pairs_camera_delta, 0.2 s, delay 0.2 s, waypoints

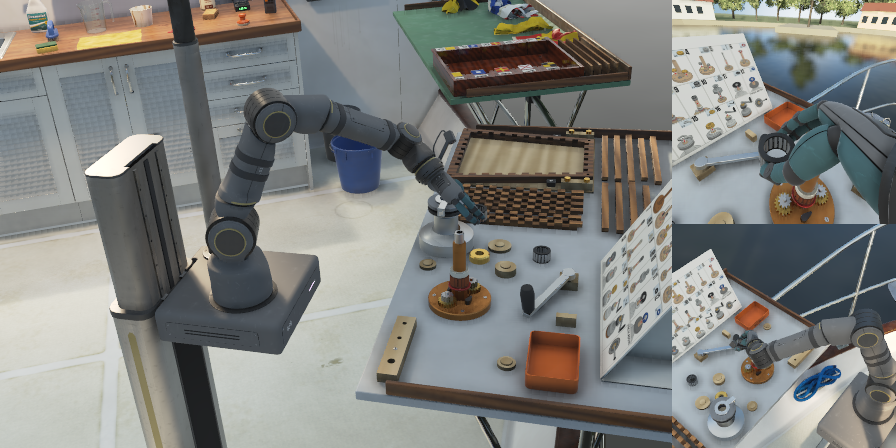R 295 -25 1663, 72 59 37, 7 47 -88, 35, tips 13 15 105, 18 62 105, 3 63 105. Base. Camera 1003, -8 -87 -48

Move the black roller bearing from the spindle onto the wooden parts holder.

position x=+66 y=+41 z=+83 rotation rx=-0.3 ry=-10.2 rz=-5.9 grip=-14 thumb thumb_x=+1 thumb_y=+12 thumb_z=-2 index index_x=+0 index_y=-8 index_z=-2 middle middle_x=+0 middle_y=-4 middle_z=-1 | base forward=+0 left=+0 turn_left=+0.0
